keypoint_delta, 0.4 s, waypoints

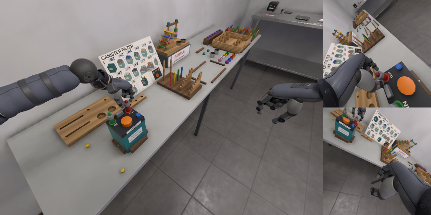R 335 332 289, 0 100 0, -60 0 80, 17, tips 15 24 124, 15 70 125, 7 43 74, -10 40 66, -22 39 60. L -153 420 441, 0 100 0, -65 0 -76, 19, tips 15 -23 125, 15 -71 125, 6 -43 73, -10 -39 64, -21 -39 59. Base. Head -6 46. Camera 624, 0 72 70, 100 0 0

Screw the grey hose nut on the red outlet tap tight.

R501500500502500497496500504t500501500i500500500m500500499l500500500 L500500501527500494474500504t500500500i500501500m500499501r500499502l500500500 B500500500 E499500
